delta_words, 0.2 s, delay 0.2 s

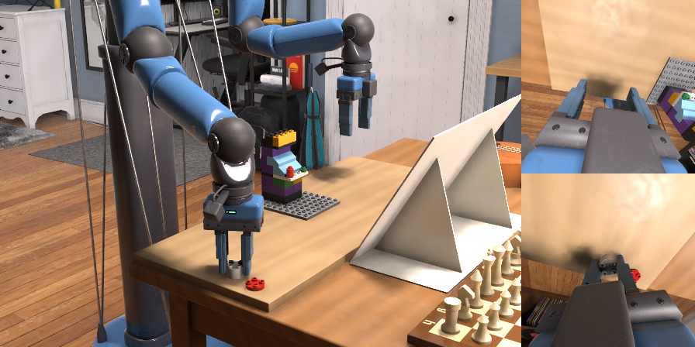R -51 524 1102, 0 100 0, 99 0 -14, 30. L 216 411 1608, 0 100 0, -62 0 -79, 73. Base. Camera 561, 0 31 95, 100 1 0

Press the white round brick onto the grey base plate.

R right 11 up 57 away 23 ccw 4 close 30 L right 0 B500500500
